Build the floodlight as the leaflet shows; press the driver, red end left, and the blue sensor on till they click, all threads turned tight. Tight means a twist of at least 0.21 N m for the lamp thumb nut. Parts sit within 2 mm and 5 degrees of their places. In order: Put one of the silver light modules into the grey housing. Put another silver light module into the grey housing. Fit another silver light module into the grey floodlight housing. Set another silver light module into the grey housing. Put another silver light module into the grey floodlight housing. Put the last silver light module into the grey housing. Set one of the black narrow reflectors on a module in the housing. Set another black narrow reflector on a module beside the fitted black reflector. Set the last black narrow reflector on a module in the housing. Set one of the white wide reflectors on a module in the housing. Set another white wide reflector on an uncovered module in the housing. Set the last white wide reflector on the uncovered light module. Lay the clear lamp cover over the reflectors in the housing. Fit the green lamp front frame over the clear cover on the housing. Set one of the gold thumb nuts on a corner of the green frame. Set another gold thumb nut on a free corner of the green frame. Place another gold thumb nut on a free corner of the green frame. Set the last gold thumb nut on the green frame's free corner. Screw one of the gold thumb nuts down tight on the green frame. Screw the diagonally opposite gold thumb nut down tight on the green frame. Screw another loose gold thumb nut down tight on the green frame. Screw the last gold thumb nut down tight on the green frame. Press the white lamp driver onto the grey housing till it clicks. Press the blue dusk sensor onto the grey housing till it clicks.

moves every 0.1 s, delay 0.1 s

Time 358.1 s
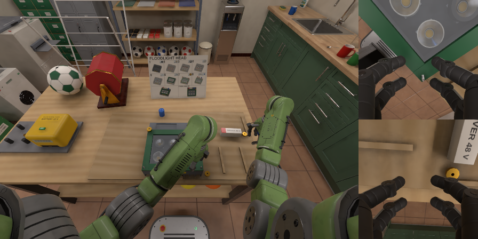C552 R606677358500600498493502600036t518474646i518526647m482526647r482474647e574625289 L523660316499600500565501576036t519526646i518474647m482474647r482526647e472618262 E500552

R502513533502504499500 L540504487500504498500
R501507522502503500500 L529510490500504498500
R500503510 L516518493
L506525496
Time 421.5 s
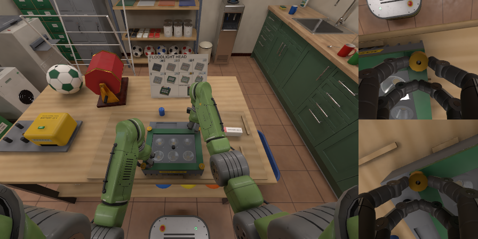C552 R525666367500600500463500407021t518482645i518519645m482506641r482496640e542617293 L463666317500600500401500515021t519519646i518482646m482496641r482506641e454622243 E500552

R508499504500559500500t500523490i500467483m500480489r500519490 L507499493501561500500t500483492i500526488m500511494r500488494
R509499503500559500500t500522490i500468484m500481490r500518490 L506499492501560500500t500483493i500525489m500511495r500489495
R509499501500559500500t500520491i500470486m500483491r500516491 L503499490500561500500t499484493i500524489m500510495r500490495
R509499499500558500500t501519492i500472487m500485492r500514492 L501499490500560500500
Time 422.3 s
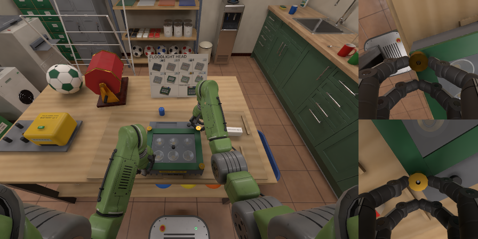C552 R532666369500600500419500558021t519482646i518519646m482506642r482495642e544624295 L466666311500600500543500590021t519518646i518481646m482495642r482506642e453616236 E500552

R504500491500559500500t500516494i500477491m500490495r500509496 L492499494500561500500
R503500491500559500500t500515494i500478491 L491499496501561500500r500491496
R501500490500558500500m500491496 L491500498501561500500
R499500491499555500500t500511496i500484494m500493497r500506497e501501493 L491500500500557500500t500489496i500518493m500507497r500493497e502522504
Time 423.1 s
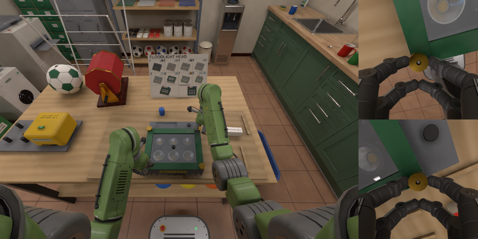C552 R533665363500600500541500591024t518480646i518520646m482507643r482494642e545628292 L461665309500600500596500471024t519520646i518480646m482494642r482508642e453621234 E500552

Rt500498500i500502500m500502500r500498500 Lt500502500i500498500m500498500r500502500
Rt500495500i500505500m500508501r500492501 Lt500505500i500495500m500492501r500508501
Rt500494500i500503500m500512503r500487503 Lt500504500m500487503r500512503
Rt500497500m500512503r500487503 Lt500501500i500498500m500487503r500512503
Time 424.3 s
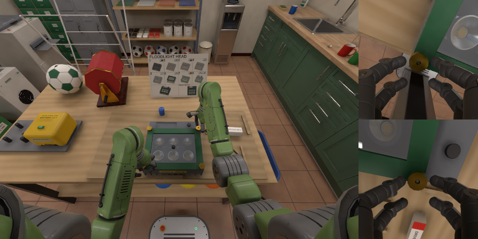C552 R533665367500600500465500594034t519475647i518525646m482525647r482475646e545625294 L464665309500600500588500547034t519525646i518475646m482476646r482524646e453626236 E500552

R493499505500439500500e498491503 L505500507500439500500e501495509
R492499504501439500500e498498503 L503500507500439500500e501493508
R491500501501438500500e498504502 L502500508500438500500e502496509
R490498500500438500500e497503502 L500499509500438500500e502498510
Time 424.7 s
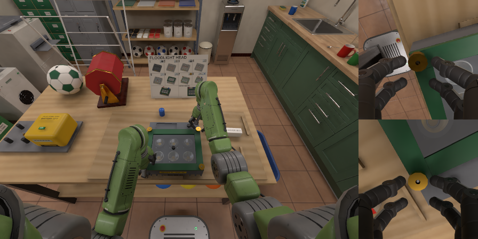C552 R531667369500600500405500532034t519475646i518525646m482525647r482475646e544623295 L466667312500600500520500598034t519525646i518475646m482475646r482525646e453628240 E500552

R491499497500439500500e497502503 L497499508500439500500e502499509
R491499496500439500500e498502500 L495499507500439500500e501499507
R493499493500439500500e498502499 L494499506501439500500e501498505
R494499491500439500500e499502499 L492499505501438500500e501499504
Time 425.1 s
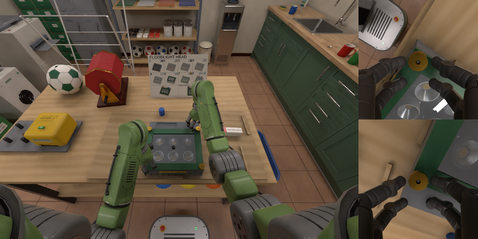C552 R527666369500600500410500456034t519475647i518525646m482525647r482475646e542623296 L466666315500600499445501584034t519525646i518475646m482475646r482525646e454626243 E500552

R495500490500439500500e499503498 L492499502500438500500e500500503
R497499489501439500500e499503498 L491500500500439500500e500500502
R500499489501439500500e500504496 L491500498500439500500e500500499
R502499489500438500500e501503497 L491499496500439500500e500501498
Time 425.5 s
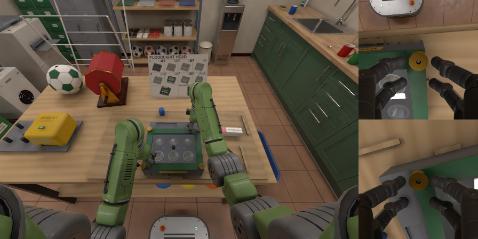C552 R524666366500600500488500401034t519475647i518525646m482525647r482475646e542625293 L462666318500600500400500498034t519525646i518475646m482475646r482525646e454626244 E500552

R504500490500438500500e501503498 L492499494500439500500e500501496
R506500491500439500500e501503497 L493500493500439500500e500501495
R508500492500439500500e503502497 L495500492500439500500e500502494
R509499494500438500500e502500498 L497499490500438500500e500503493
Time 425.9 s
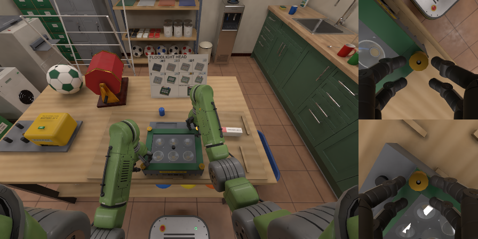C552 R526666362500600500570500428034t519475646i518525646m482525647r482475646e542627290 L459666316500600500438500422034t519525646i518475646m482475646r482525646e454626242 E500552

R509499496501438500500 L498500489500438500500e500502492
R510500498501439501500t500503500i500498500m500497500r500502500e503498496 L500500489499439500500t500498500i500502500m500502500r500498500e500504493
R510500500500439500500t500505500i500495500m500495500r500504500 L503500490499439500500t500495500i500505500m500505500r500495500
R509500502500442500500t500505500m500495500r500504500 L505501492500443500500
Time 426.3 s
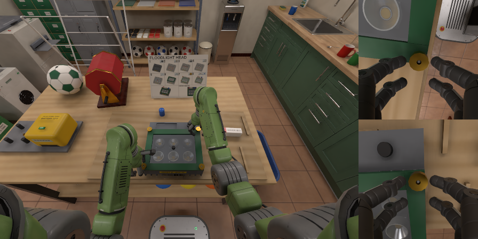C552 R529667361500600500600500509033t519476646i518524646m482524647r482476646e544627288 L458667312500600500522500402034t519525646i518475646m482476646r482525646e454628239 E500552

R505499502500463500500t500505500i500495500m500495500r500504500 L504500495500464500500t500495500i500505500m500505500r500495500
R502500500t500499500i500495500m500495500r500504500 L502500497500486500500t499500500i500505500m500505500r500495500
Rt500499500i500501500r500504500 Lt500499500i500501500m500501500r500499500
Rt500508498i500491497m500492497r500507498 Lt500488496i500517494m500515494r500485494
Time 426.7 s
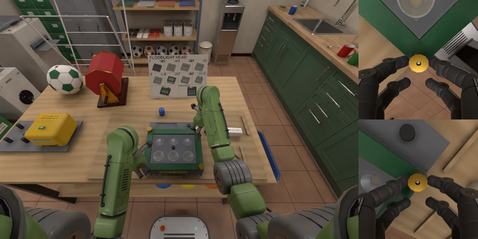C552 R532667361500600500580500560025t519479647i518520647m482518647r482481646e545623288 L459667310500600500570500428025t518521647i518480647m482482646r482519646e454631238 E500552

R500500499500500500500t500519492i500476489m500478489r500521490 Lt500477490i500531484m500529485r500471485
Rt500527487i500464481m500468481r500532482 L500499499t500474487i500537479m500532481r500468481
Rt500524489i500467483m500478487r500523487 Lt500477489i500534482m500519489r500481489
R500498499500504500500t500520491i500471486m500486493r500514493e500495499 L499499500500504500500t500478491i500531485m500516492r500484492e500500501
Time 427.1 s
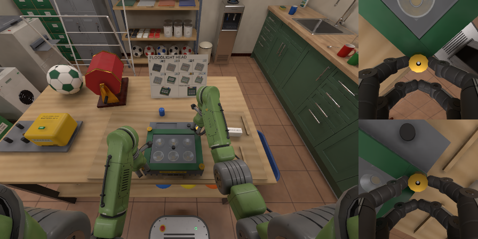C552 R532667361500600500580500560021t519481646i518519646m482505641r482493642e545623288 L459667310500600500570500428021t518518646i518481646m482495641r482505641e454631238 E500552

R497498497500525500500t500519492i500473488m500488494r500512494 L498499502500525500500t500479491i500530486m500515493r500485493
R494498496500547500500t500518493i500474489m500489495r500511495 L496498506500547500500t500480492i500529487m500514494r500486494
R491498497500559500500t500517493i500475489m500490495r500510495 L496498508500559500500t500481492i500527488m500513494r500487494
R490498499500561500500i500476490r500510496 L498499509501561500500i500526489m500512494r500488494
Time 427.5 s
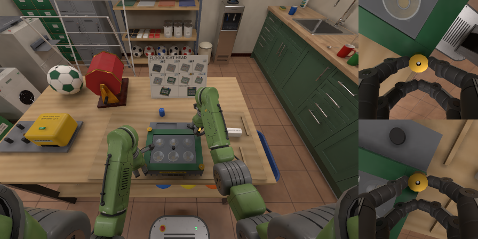C552 R530668361500600500595500530021t519481646i518518646m482504641r482493642e545624287 L458668311500600499542499409021t519519646i518482646m482495642r482506642e454630239 E500552

R491498501500562500500t500516493i500477490m500491496r500509496 L501499509501561500500t500483493i500523490m500510495r500490495
R491498503500562500500t500516494i500478491m500492496r500508496 L502499508501561500500t500484494i500522491m500508496r500492496
R492499505500561500500r500508496 L504499508501562500500i500521492m500507497r500493497e500485505
R494499506500561500500t500515494i500479491m500493496 L506499507501562500500t499485494i500520492e500489505
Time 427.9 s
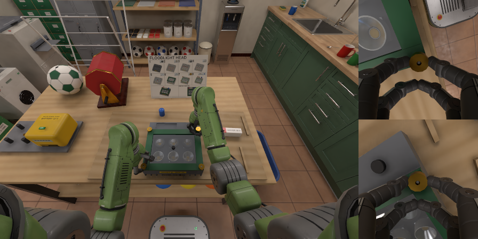C552 R526668361500600499583500445021t519481646i518519646m482505642r482493642e543627289 L458668315500600499456499410021t519519646i518482646m482495642r482506642e454626241 E500552

R496499507500562500500m500493497r500507497e497499509 L508499505500561500500m500506497r500494497e500498506
R497499508500562500500t500514494i500480492m500494497r500506497e497496508 L509499503500561500500t499486495i501519493e500501506
R499499509500561500500e499496504 L509499502500561500500i501519493m500505498r500495498e500498503
R502499509500561500500e500497504 L509499499501561499500i501518493e500499501
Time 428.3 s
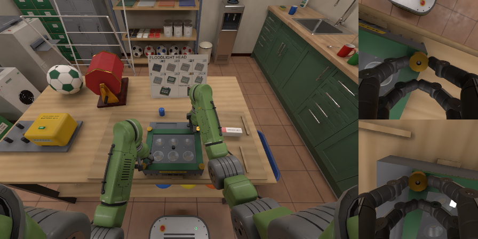C552 R525667364499600500520500402022t519481646i518519646m482505642r482493642e542626293 L461667317500600499406499467022t518519646i518482646m482494642r482506642e454623243 E500552

R504499508500562500500e500496504 L510499497501562499500t500487495i501518493e500501499
R505499507500562499500e501497503 L509499496500561500500t500488496i501518493m500504498r500495498e500501498
R507499506500562500500e500497503 L508499494500562500500i501517494r500496498e499501497
R509499504500561500500e502498502 L507499492500562500500t500489496i501517494e499501495
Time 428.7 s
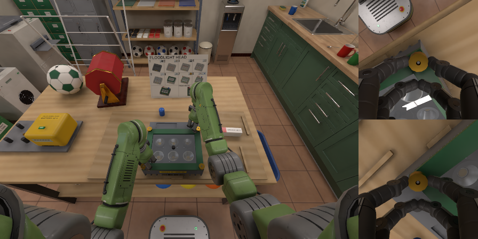C552 R526667368500600500429500430022t519481646i518519646m482505642r482493642e542625296 L465667317500600500421500561022t519519646i518481647m482494643r482506643e454623243 E500552

R510498502500561500500e502499501 L505499491500561500500i501517494m500503499r500497499e499501493
R510499500500561500500e502500501 L503499490500561500500t500490496i501516494m500502499r500498499e498501492
R510499498500561500500e501500500 L500499490500561499500i501516494e498501491
R509499496500562500500e502500501 L498499489500562499500t499491497i501515495m500501499r500498499e498501491
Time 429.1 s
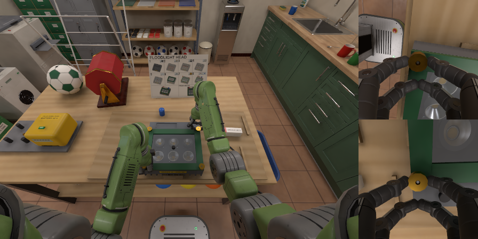C552 R530667370500600500401500511022t519481646i518519646m482505642r482493642e543624296 L467667313500600500498500600022t519518646i518480647m482494643r482507643e454623240 E500552

R508499494500562501500e502501499 L496500490500562500500i501515495e499501491
R507499492500562501500 L495500491500561500500i501516494m500502499e499500492
R505499491500561500500e502505498 L493499493500561500500e500499493
R503499490500561500500t500516494i500479491m500493496r500507496e501501498 L492499495500561500500i501516494e500500495
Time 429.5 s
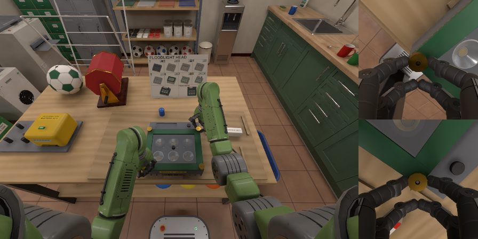C552 R533667368499600500446500584022t519481646i518518646m482505642r482493642e545626294 L465667310500600500577500564022t518518647i518480647m482493643r482507643e453623236 E500552

R501499489500562500500 L491500497500562500500e501498497
R499499490500558500500t500512496i500484494m500494498r500506498e500505496 L491500499500558500500t500492497i501512496e501499499
R499499493500537500500t500504499i500494499m500498500r500502500 L494499500500537500500t500497499i500504499m500501500r500499500e501501500
R500499497500514500500t500499500i500501500m500501500r500499500 L498499500500514500500t500501500i500499500m500499500r500501500
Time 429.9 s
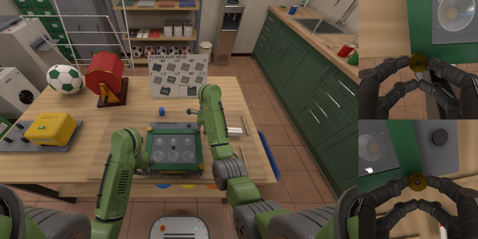C552 R533666364500600500530500596022t519481646i518518646m482505641r482493642e545628291 L461666309500600499599500483022t518519647i518481647m482493643r482507643e453622234 E500552

Rt500499500m500501500r500499500 Lt500501500i500499500r500502500
R500499499t500498500i500502500m500502500r500498500 Lt500502500i500498500m500498500r500502500
Rt500498500i500502500m500502500r500498500 Lt500502500i500498500m500497500r500503500
Rt500495499i500505500m500508501r500492501 Lt500505500i500495500m500491501r500508501
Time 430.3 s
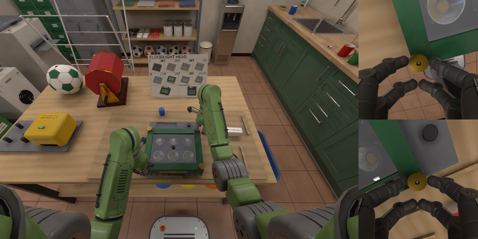C552 R533666363500600500541500591027t519478647i518521647m482507642r482491643e545628291 L461666309500600499596500471027t518522647i518478647m482491643r482509643e453622235 E500552

Rt500496500i500504500m500513503r500489503 Lt500504500i500496500m500488503r500512503
Rt500499500m500514503r500489503 Lt500502500i500498500m500488503r500512503
Rm500510503r500492502 Lm500492502r500509502
R500499499500496500500m500506502r500495502 L501500498501496500500m500495501r500505501
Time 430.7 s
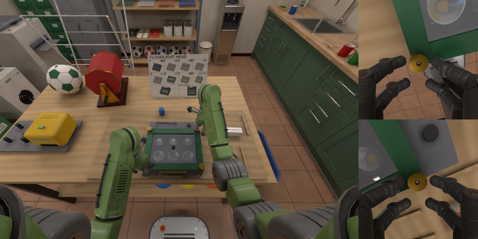C552 R533666363500600500541500591034t519474647i518525647m482520645r482480645e545628291 L461666309500600499596500471035t518526647i518475647m482479646r482521646e453622235 E500552

R501499503500476500500m500504501r500497501 L504499498501476500500r500503501
R502499506500453500500r500498501 L508499498500454500500
R501499508500441500500 L509499500500441500500
R499499509500439500500r500499500 L509499502499438500500
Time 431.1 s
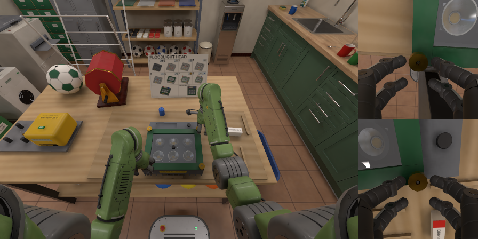C552 R534666365500600500498500600034t519475647i518525647m482525646r482476647e545626292 L463666309500600500599500515035t518526647i518475647m482476646r482524647e453624235 E500552

R497499508501439500500 L509499504499438500500e501506510
R495498507501438500500e497493506 L508500506500439500500e501500509
R493498505500439500500 L506500507500439500500e501499508
R491499503500439500500e498495504 L504500507500439500500e502498509
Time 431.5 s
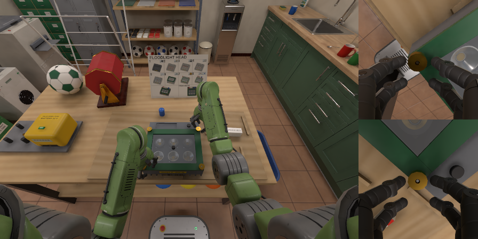C552 R532667368500600500428500569034t519475647i518525647m482525646r482475647e545623294 L466667310500600500560500580035t518526647i518475647m482476646r482525647e453628238 E500552

R491499502501439500500e498499502 L501499508500439500500e502497509
R491500499501438500500e498503501 L499499508500438500500e502497508
R490499497500439500500e498502500 L497499508500438500500e502498508
R491499495500439500500e497502501 L496499508500439500500e501498507
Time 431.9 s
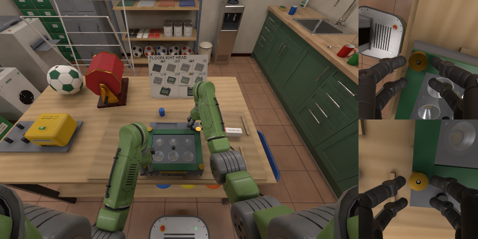C552 R529667370500600500401500488034t519475647i518525647m482525646r482475647e543623296 L467667314500600499475501597035t518526647i518475647m482476646r482525647e454627242 E500552

R492499494500439500500e498503500 L494500506500439500500e501498506
R494499492500439500500e498503499 L492499505500439501500e501499504
R496499490500438500500e499503498 L491499502500438501500e500500503
R497499489500439500500e500503497 L491499501500439500500e500500501
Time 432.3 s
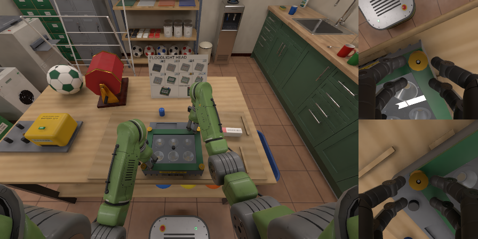C552 R525667367500600500457500410034t519475647i518525647m482525646r482475647e542624295 L464667317500600499405500531035t518526647i518475647m482476646r482525647e454626244 E500552

R500500489501439500500e499503497 L491500498500439500500e500500499
R502499489501438500500e501503496 L491499496500439500500e500502498
R504500490500438500500e501503496 L492499494500438501500e500502495
R506500491500439500500e501503498 L493499493500439501500e500501494
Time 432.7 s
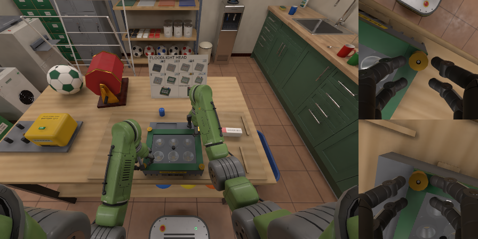C552 R525667363500600500543500410034t519475647i518525647m482525646r482475647e542626291 L460667317501600500416500446035t518526647i518475647m482476646r482525647e454627244 E500552

R507499492500439500500e502503498 L494500491500438500500e500502493
R509499493501439500500e502503498 L496500490500439500500e500503492
R509499496501438500500 L499500490500439500500e500503492
R510500498500438500500t500503500i500497500m500498500r500503500e503497497 L501500489500439500500t500496500i500504500m500502501r500497500e500504493
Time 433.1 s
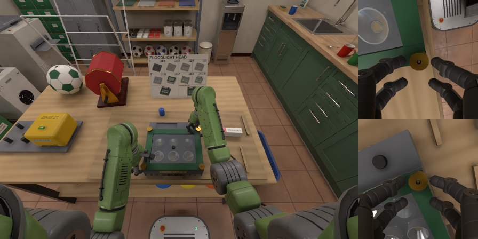C552 R528666361500600500597500476034t519475647i518525647m482525646r482475647e543627289 L457667314500600500489500401035t518526647i518475647m482476646r482525647e454627241 E500552

R510500501500439500500t500505500i500495500m500496500r500505500 L503500490500439500500t500494500i500506500m500504501r500495500
R509501502500443500500t500505500i500495500m500496500r500505500 L505501491500443500500t500494500i500506500m500505500r500495500
R505500502500463500500t500505500i500495500m500496500r500505500 L504500495500463500500t500494500i500506500m500506500r500495500
Rt500500499i500495500m500496500r500505500 Lt500494498i500507498m500507498r500494498
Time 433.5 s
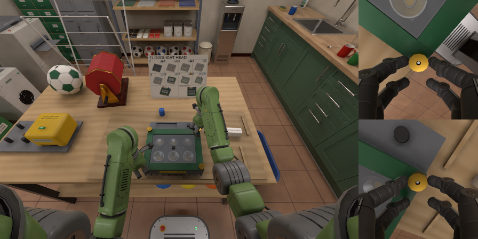C552 R531667361500600500583500556026t519479647i518521647m482522646r482480647e545625288 L459667310500600500566500425025t518521647i518479647m482480647r482520647e454631238 E500552

R501499499500498500500t500499500i500499500m500496500 Lt500486494i500521491m500519492r500482492
Rt500507498i500492497m500494498r500507498 L500499499500500500500t500478489i500531484m500527486r500473486
Rt500519493i500477490m500479491r500521490 Lt500481491i500527487m500519491r500481491
Rt500527488i500464481m500469483r500532482 Lt500483493i500524489m500509496r500491496
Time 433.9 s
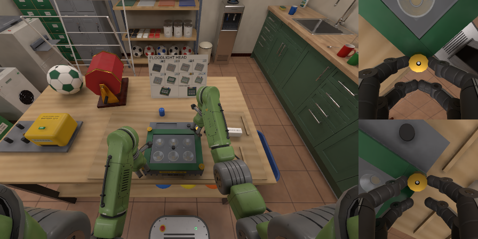C552 R532667361500600500580500560023t519480647i518519647m482515645r482487645e545623288 L459667310500600500570500428021t518518646i518481646m482495641r482506641e454632238 E500552

Ri500466482m500476487r500524486 Lt500484493i500523490m500507497r500492497
Rt500522490i500469485m500485492r500515492 Lt500484494i500522491r500493498
Rt500519492i500473488m500488495r500511495 L500499499500500500500t500485494m500506497
R498499498500513500500t500516494i500477490m500492497r500508497 L499499501500513500500i500521491r500494497
R495499496500537500500t500515494i500478491m500493497r500506497 L497499504500537500500t500486495i500520492m500505498
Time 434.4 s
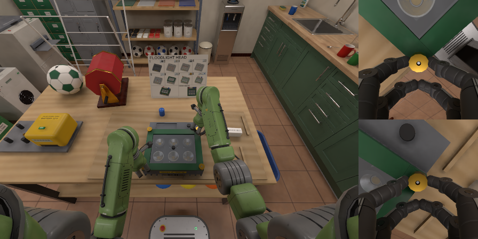C552 R532667361500600500580500560021t519481646i518518646m482507642r482496641e545623288 L459667310500600500570500428021t518519647i518481646m482494642r482506642e454632238 E500552

R492499496500554500500i500479491m500494497r500506497 L496499507500555500500i500519492r500495498
R491499497500561500500t500514495i500481492m500495498r500505498 L497499508500561500500m500505498r500496498
R490499500500562500500t500513495m500496498r500504498 L499499509501561500500t500486495i500518493m500504498
R491499502500562500500i500481493 L501499509501561500500t500487495r500497498e500486505
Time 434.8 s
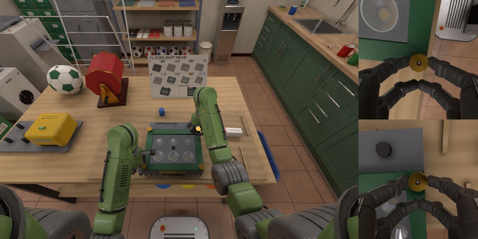C552 R528667361500600500599500486022t519481647i518518646m482507642r482495642e544626288 L458667313500600499498499400022t518519647i518482646m482494642r482506642e454628240 E500552

R492499504500561500500i500482493m500496498r500503498 L504499508501561500500i500517494r500497499
R493499506500561500500 L506499507500561500500
R494499507500561500500e497502506 L507499506500561500500e500496507
R496499508500561500500e498495508 L508499505500561499500e500501506
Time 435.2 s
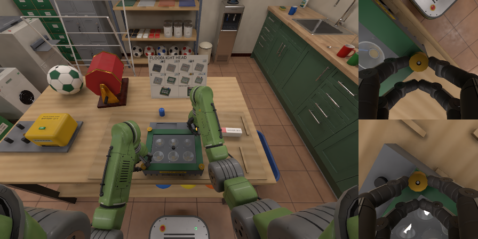C552 R525668362500600500560500420022t519481646i518519647m482507642r482495642e542628291 L459668316500600499429499430022t518519647i518481646m482494642r482507642e454623242 E500552

R498499509500562500500e498495508 L509499502501562499500i500517493m500503498e500501504
R501499509500561500500e499497505 L510499500501561500500e500499502
R503499508500562500500e500497505 L510499498500561500500m500503499e500500501
R505499508500562500500i500480492r500505498e501497503 L509499497500561500500e500500499
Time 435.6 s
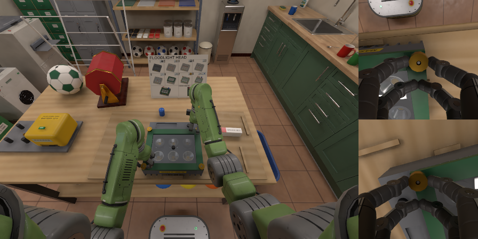C552 R525667367500600500466500406022t519481646i518519647m482507642r482494642e541627294 L463667318500600500402500522022t518519647i518481646m482494642r482506642e454623243 E500552

R506499507500562500500e501497504 L508499494500562499500e499501497
R508499505500561500500e501498502 L507499492500561500500e499501495
R509499503500561500500e502498502 L505499491500561500500e499502494
R510499501500561500500e503499501 L504499490500561500500e498501493
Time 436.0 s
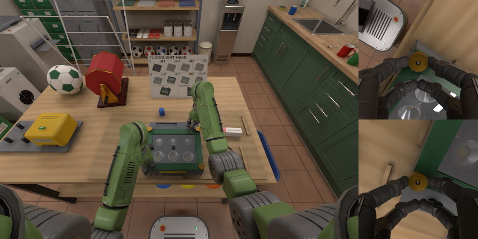C552 R527667369500600500405500467022t519481646i518519647m482507642r482495642e542625297 L466667315500600500455500590022t518518646i518481647m482493642r482506642e454623242 E500552

R510499499500561500500e502500501 L502499490500561499500e498500492
R509499497500561500500e502501500 L499499490500561499500e498500491
R509499495500562500500e502502499 L497499490500562500500e499500491
R508500493500562500500e502503498 L495499491500562500500e499500492
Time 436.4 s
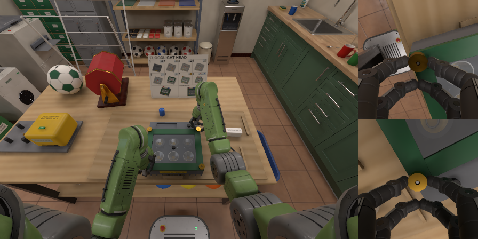C552 R531667369500600500410500543022t519481647i518518646m482507642r482495642e544626296 L467667312500600500531500595022t518518646i518480647m482493642r482506642e453623238 E500552

R506499491500562500500 L493499492500562500500e499500493
R505499490500561500500e501506497 L492499494500561500500e500500494
R502500490500562500500e501502497 L491499496501561500500e501500496
R500499489500562500500 L491499499501561500500e501497498
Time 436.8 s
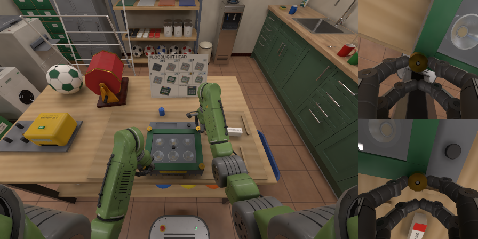C552 R534667366500600500487500599022t519481647i518518646m482507642r482495642e545628294 L463667309500600499597500525022t518518646i518481646m482493642r482506642e453623235 E500552

R499499491500548500500t500507498i500491497m500498499r500502499 L493499500500548500500t500494498i500509497m500502499r500498499e501494500
R499500495500524500500t500501500i500500501m500499500r500501500 L496499500500525501500t501500500i500501500m500501500r500499500e501495501
Rt500499500i500501500m500501500r500499500 Lt500501500i500499500m500499500r500501500e500498501
Rt500499500i500501500m500502500r500498500 L500499499500501500500t500501500i500498500m500498500r500502500
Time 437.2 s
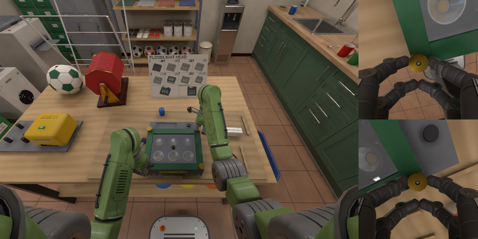C552 R533667363500600500541500591024t519480647i518520647m482508643r482494642e545629291 L461667309500600500596500471024t519520647i518480647m482493642r482507642e453621234 E500552

R500500499500500500500t500498499i500502499m500502500r500498500 Lt500501500i500498500m500497500r500503500
Rt500497499i500502499m500503500r500497500 Lt500502499i500497499m500497500r500503500
Rt500495500i500505500m500510502r500488502 Lt500505499i500495500m500489502r500511502
Rt500497500i500504500m500512503r500486503 Lt500504500i500497500m500488503r500512503
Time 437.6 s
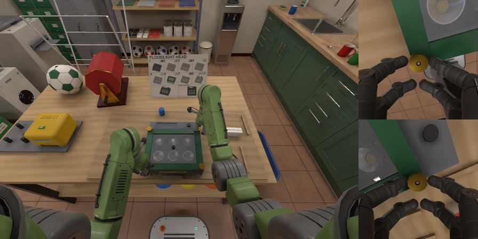C552 R533667363500600500541500591029t519477646i518522646m482511643r482491642e545630291 L461667309500600499596500471029t518522646i518477646m482490643r482510642e453621234 E500552

Rt500499500m500511503r500487503 Lt500502500m500489503r500511503
Rm500507502r500492502 Lm500493502r500507502
R501499501500487500500m500504501 L503500499500487500500m500496501r500505501
R502498505500463500500r500498501 L506499498500463500500m500497501r500503501
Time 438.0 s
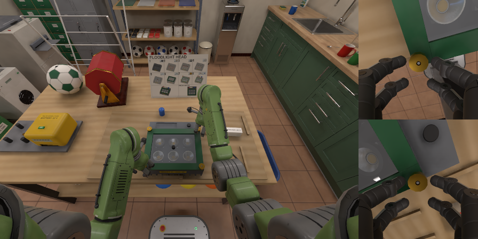C552 R533667363500600500541500591035t519475646i518525647m482522646r482478645e545630291 L461667309500600499596500471034t518525646i518475646m482478646r482522646e453621234 E500552

R502498508500446500500 L509499499500446500500
R500499509500439500500 L510499501500439500500
R498499508501438500500 L509499503500438500500
R495499507501438500500 L508499504500438500500
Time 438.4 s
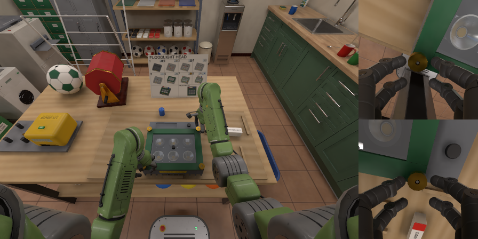C552 R533667366500600499476501597035t519475646i518525647m482524646r482475646e545626294 L464666309500600500593500536034t518525646i518475646m482475647r482525647e453625236 E500552

R493499506500439500500 L506500506500439500500e501504510
R492498505500439500500e496492506 L504500508500439500500e502498510
R492499502501439500500e497494503 L503500508500439500500
R491501499500439500500 L501500508500439500500
